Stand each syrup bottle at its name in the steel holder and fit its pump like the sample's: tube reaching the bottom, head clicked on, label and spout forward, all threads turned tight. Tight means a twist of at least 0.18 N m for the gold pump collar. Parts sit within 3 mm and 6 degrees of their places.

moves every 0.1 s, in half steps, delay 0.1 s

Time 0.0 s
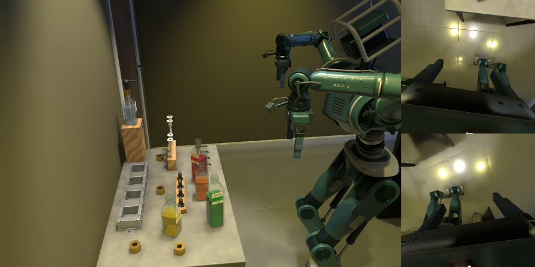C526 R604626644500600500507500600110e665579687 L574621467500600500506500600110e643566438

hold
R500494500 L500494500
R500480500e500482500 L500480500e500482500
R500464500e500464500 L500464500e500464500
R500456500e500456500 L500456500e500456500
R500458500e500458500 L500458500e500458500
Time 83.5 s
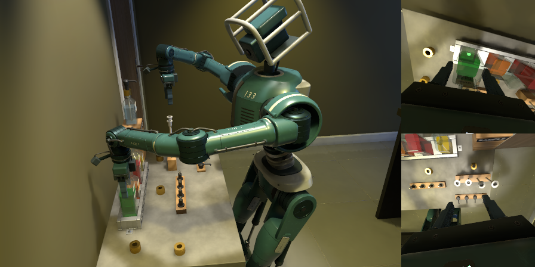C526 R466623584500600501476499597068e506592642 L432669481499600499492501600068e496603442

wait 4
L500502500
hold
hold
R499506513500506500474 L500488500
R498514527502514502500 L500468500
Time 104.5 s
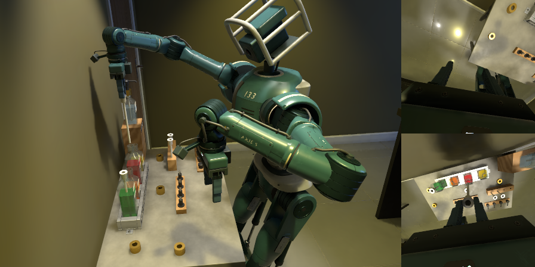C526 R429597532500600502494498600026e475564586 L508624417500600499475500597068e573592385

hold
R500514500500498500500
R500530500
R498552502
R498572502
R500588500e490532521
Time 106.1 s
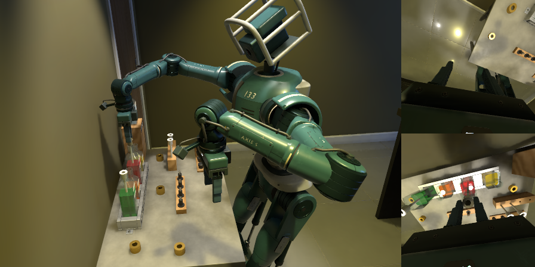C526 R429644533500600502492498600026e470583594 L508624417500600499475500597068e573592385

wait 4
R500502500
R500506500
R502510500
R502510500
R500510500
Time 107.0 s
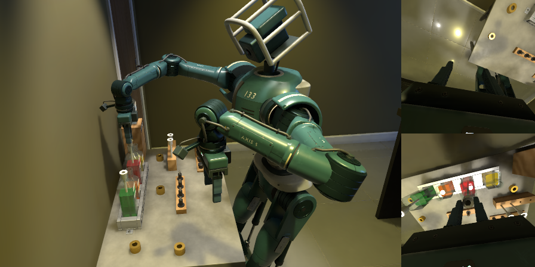C526 R429645533500600502492498600026e469584594 L508624417500600499475500597068e573592385

R500510500
R500510500
R500508500
R500508500
R500510500
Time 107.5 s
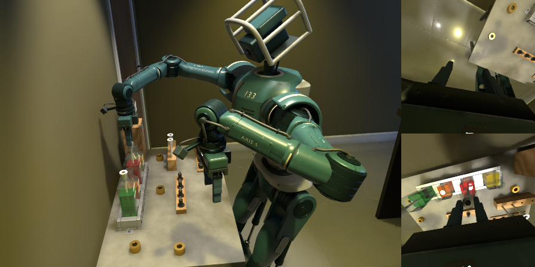C526 R429647533500600502492498600026e469585594 L508624417500600499475500597068e573592385

R500508500
R500504500
hold
hold
R500500500500500500512
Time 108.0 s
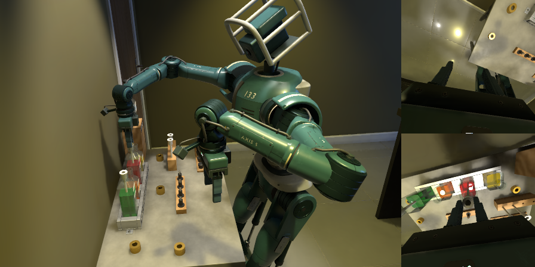C526 R429649533500600502492498600026e469586594 L508624417500600499475500597068e573592385

hold
hold
hold
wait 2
R500482500500500500504
R503466503
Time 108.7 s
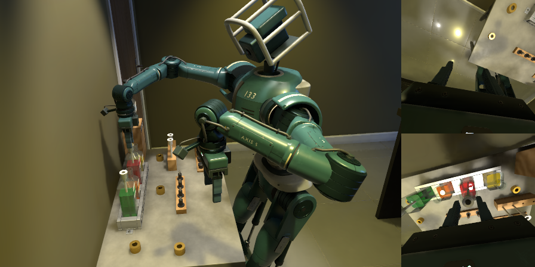C526 R429649533500600502492498600038e469586594 L508624417500600499475500597068e573592385

R516458519500494500500
R535462542500484500500e521478549
R557480568500466500500e533486579
R576504586500452498500e546502599
R583518593500444498500
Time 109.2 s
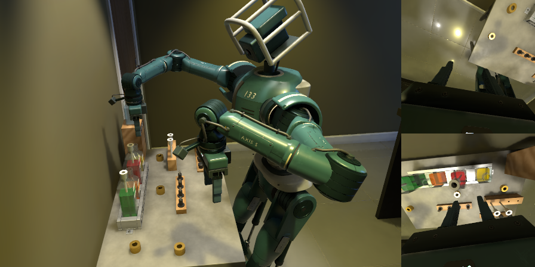C526 R439641544500600502474498597042e474582605 L508624417500600500475500597068e573592385

R584524595502442498500
R581528593502442498500
R578536590500444498500
R562548571500458500500
R543558548502476500500
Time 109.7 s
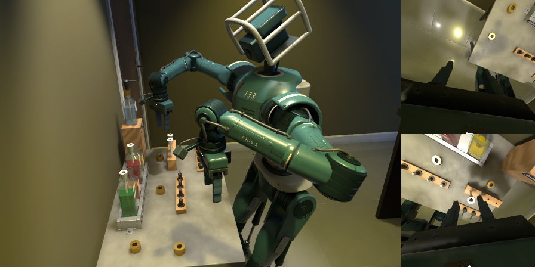C526 R461648568500600501429500570042e493589632 L508624417500600500475500597068e573592385

R521550522502490498500
R506534507
R500518502
hold
hold
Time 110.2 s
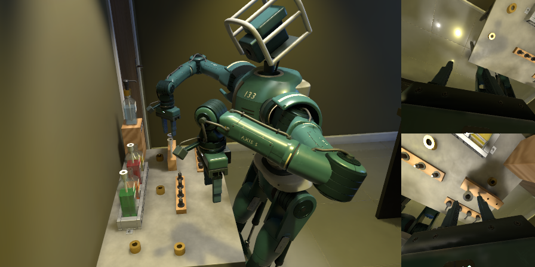C526 R465658572501600502424500565042e499594638 L508624417500600500475500597068e573592385

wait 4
R500516498
R500532498
R500536500
R498530502500500502500
R500516500e497496497
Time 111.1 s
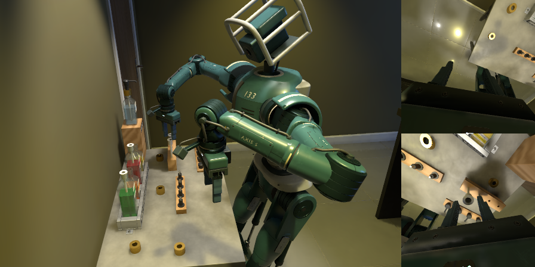C526 R465664572501600502424500565042e498596637 L508624417500600499475500597068e573592385

hold
hold
R500502500
R500502500500500500480
R500500500
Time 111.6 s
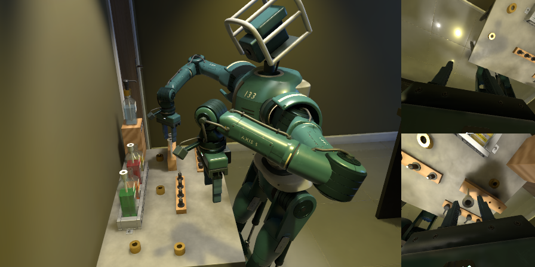C526 R465665572500600502424499565042e498595637 L508624417500600499475500597068e573592385

hold
hold
hold
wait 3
R500490500
R500476500
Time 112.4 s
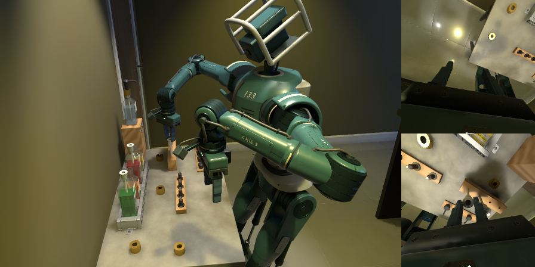C526 R465665572501600502424499565026e498595637 L508624417500600499475500597068e573592385

R500464500
R500452500
R500432500
R500414498
R496408489500502498500
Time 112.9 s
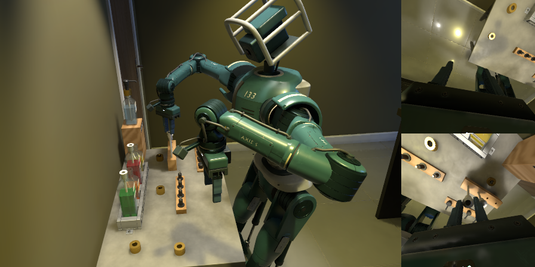C526 R465653572500600502424499565026e499593638 L508624417500600499475500597068e573592385

R486412474500506498500
R470426443500516500500e451452451
R455440415502528500500
R448452399502536500500
R447458395500540502500
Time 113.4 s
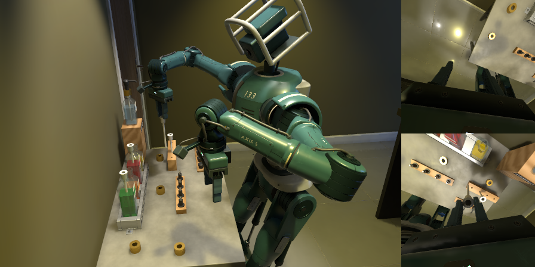C526 R457630558501600503436499577026e485580622 L508624417500600499475501597068e573592385

R447462395498542502500
R447462395498542502500e455464395
R447464395498542500500e464466389
R445464395498540502500e472474385
R445468395500538502500e481480379
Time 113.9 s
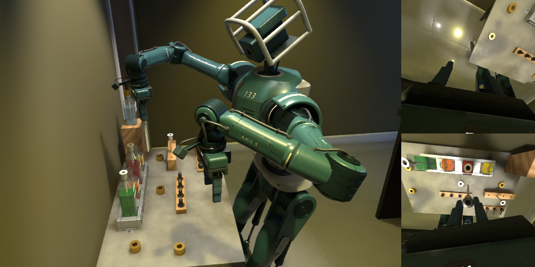C526 R444621532501600503467498594026e474572598 L508624417500600499475501597068e573592385

R448476399500534502500
R458500419498524502500
R470524445498512502500
R482534473
R492530493
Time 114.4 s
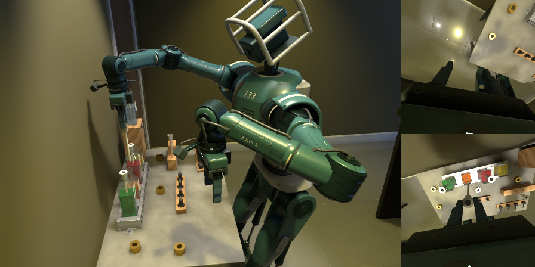C526 R431618508501600503492497600026e470571570 L508624417500600499475500597068e573592385

hold
R498504502
hold
hold
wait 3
R500514502
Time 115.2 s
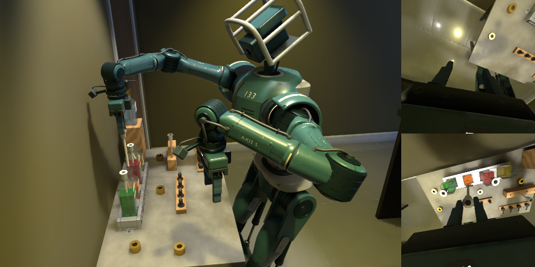C526 R430622507500600503492497600026e470573569 L508624417500600499475500597068e573592385

R500530502500502498500
R500550502
R500568500e493522508
R498584500
R498590500
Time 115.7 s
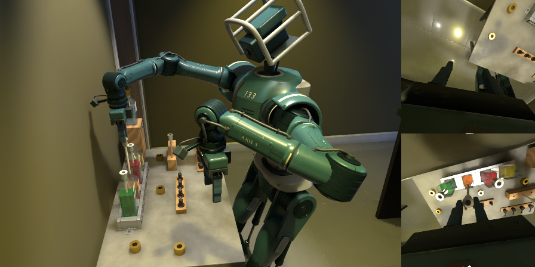C526 R431632508501600503493497600026e468577571 L508624417500600499475500597068e573592385

R500588500
R500578500
R500558500
R500536500
R500516500
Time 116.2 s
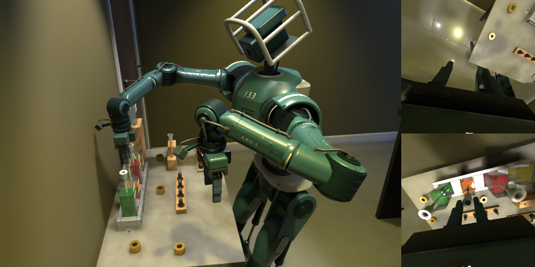C526 R431654508501600503493498600026e466588571 L508624417500600499475500597068e573592385

hold
hold
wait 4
R500504500
R502508500
R502510500e502494500
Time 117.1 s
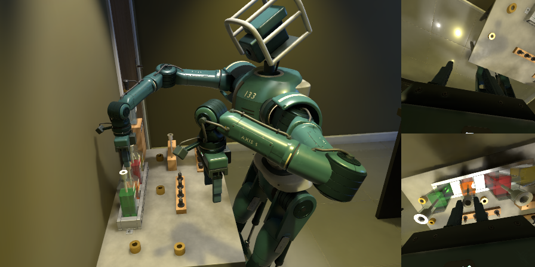C526 R431657508501600502493498600026e466589571 L508624417500600499475500597068e573592385

R500510500e502494500
R500510498e500506500
R500510500e500506502
R500510500
R500508500
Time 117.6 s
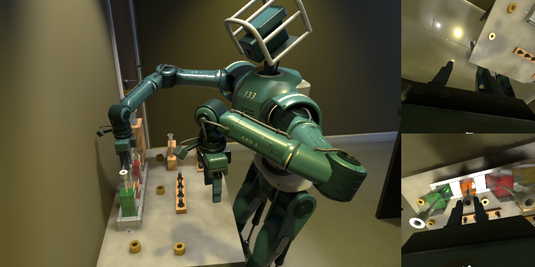C526 R431659508501600502493498600026e466589571 L508624417500600499475500597068e573592385

R500510500500500502500
R500510500
hold
hold
hold
R500500500500500500512
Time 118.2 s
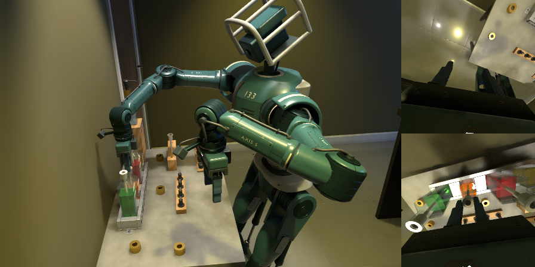C526 R431661507500600503493497600026e466590571 L508624417500600499475500597068e573592385

hold
hold
hold
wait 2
R500484500500500500505
R500466502
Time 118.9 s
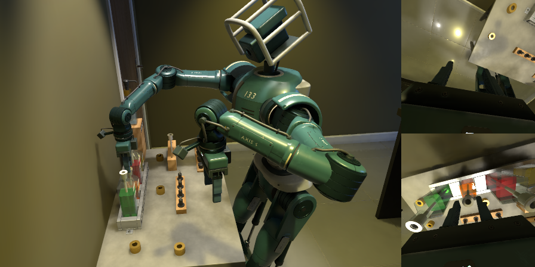C526 R431661507500600503493497600038e466590571 L508624417500600499475500597068e573592385

R504442511
R511426524
R521430551
R530444575e514464583
R538464594e522472604
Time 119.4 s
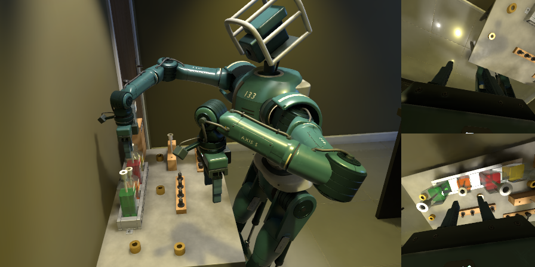C526 R433646513500600502493498600043e467582579 L508624417500600500475500597068e573592385

R545482607500500498500e530484614
R546496613e539496616
R547506615e546506613
R547514615e554516611
R546516613e561522606
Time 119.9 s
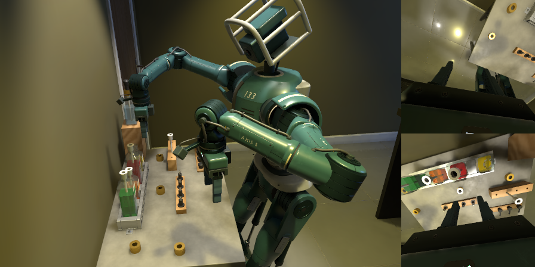C526 R446641542500600501493499600043e477579609 L508624417500600500475500597068e573592385

R548518612e570528600
R548520612e579536594
R546526611e588542588
R543532605
R530538584502500500500
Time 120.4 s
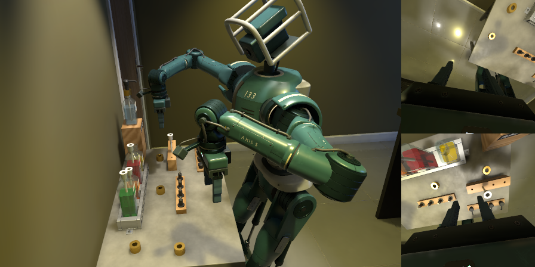C526 R460647575501600501493499600043e503590639 L508624417500600500475500597068e573592385

R516544558
R510544527
R507540505
R505524497500500500500
R502508498
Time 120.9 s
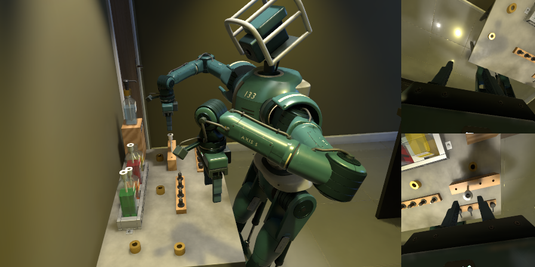C526 R465657585501600502493499600043e509595643 L508624417500600500475500597068e573592385

hold
hold
hold
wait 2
R498516502
R498532502
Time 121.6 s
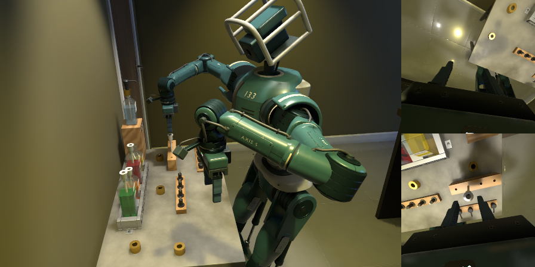C526 R465658584501600501493499600043e509595643 L508624417500600499475500597068e573592385

R498536502
R500528500
R500516500
hold
hold
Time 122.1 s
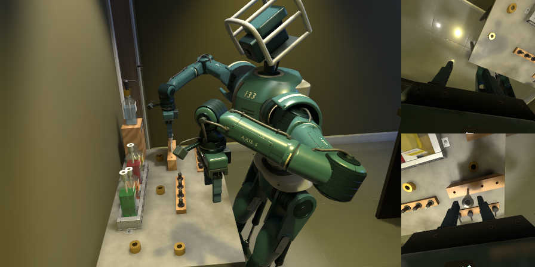C526 R465665585501600501493499600043e508596643 L508624417500600499475500597068e573592385

R500500500
R500500500500500500480
hold
hold
hold
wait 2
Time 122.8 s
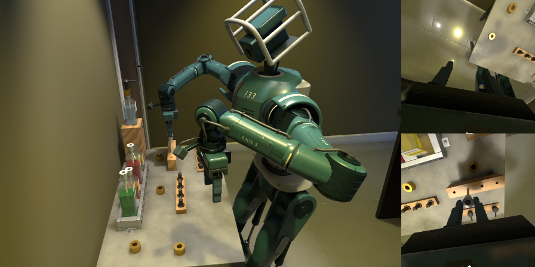C526 R465665585501600501493499600026e508596643 L508624417500600499475500597068e573592385

R500500500500500500496
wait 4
R500490500
R500476500
R500464500
R500452500
R500428498
